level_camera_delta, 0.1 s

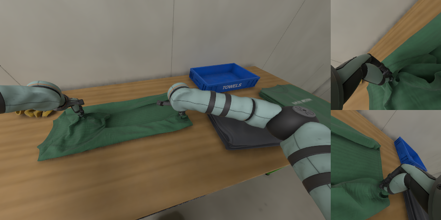R 78 391 376, 0 100 1, 40 -1 92, 0, tips 10 37 103, 17 34 102, 3 41 106. L -401 381 366, 0 100 0, 41 0 -91, 0, tips 13 -31 105, 18 -40 105, 4 -38 105. Base. Head 0 28. Camera 441, 0 70 72, 100 0 0

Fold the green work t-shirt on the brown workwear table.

R501500499t506524487i498487492m501489493 L501499499t504470485i497519489m501511493 B500500500
